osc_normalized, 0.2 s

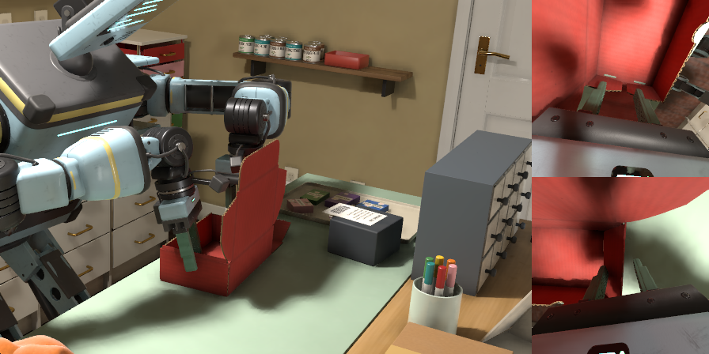R 535 -107 58, 26 7 -96, 42 -91 5, 45. L 511 99 71, 6 0 -100, -99 -15 -6, 49. Base. Camera 1267 -1125 622, -48 82 -31, 85 52 6

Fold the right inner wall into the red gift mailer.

[0.028, 0.008, 0.050, -0.171, -0.207, 0.402, -0.27, 0.000, 0.000, 0.000, 0.000, 0.000, 0.000, 0.08, 0.000, 0.000, 0.000]
